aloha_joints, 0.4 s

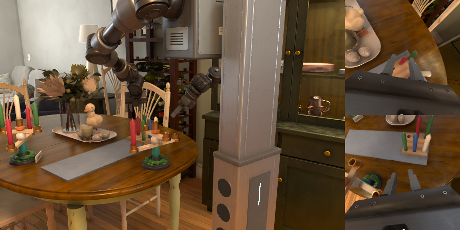R joints 41 37 -90 118 -12 -56 -109, 420 -80 186, 50 41 -76, 63 -78 -1, 30. L joints 67 10 -107 69 -22 -33 -72, 663 9 183, 60 -28 -75, -42 -91 0, 35. Torso joints 905. Base. Camera -740 749 525, 79 -56 -23, -58 -82 0
[1.175, 0.169, -1.870, 1.209, -0.381, -0.577, -1.255, 0.32, 0.707, 0.648, -1.577, 2.062, -0.202, -0.979, -1.898, 0.28, 0.905, 0.000, 0.000, 0.000]

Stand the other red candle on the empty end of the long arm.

[1.125, 0.072, -1.879, 1.026, -0.335, -0.529, -1.281, 0.32, 0.632, 0.692, -1.590, 1.868, -0.004, -0.814, -2.017, 0.28, 0.905, 0.000, 0.000, 0.000]
